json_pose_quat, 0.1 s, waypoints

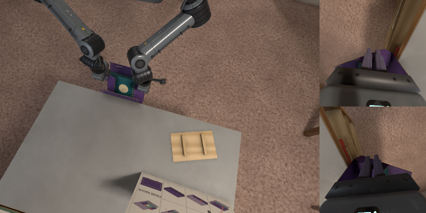R 500 -117 30, -19 0 -98, -97 14 19, 12. L 531 119 32, -18 5 -98, 97 -13 -19, 11. Base. Camera 975 200 890, -38 0 -93, -14 99 6
{"right": {"position": [0.500, -0.117, 0.030], "rotation": [0.073, 0.654, -0.750, -0.061], "gripper": 0.012}, "left": {"position": [0.531, 0.119, 0.032], "rotation": [0.079, -0.751, -0.653, 0.054], "gripper": 0.011}, "base": [0.000, 0.000, 0.000]}

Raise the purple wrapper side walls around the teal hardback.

{"right": {"position": [0.511, -0.105, 0.032], "rotation": [0.064, 0.653, -0.752, -0.072]}, "left": {"position": [0.539, 0.104, 0.031], "rotation": [0.075, -0.751, -0.653, 0.062]}}
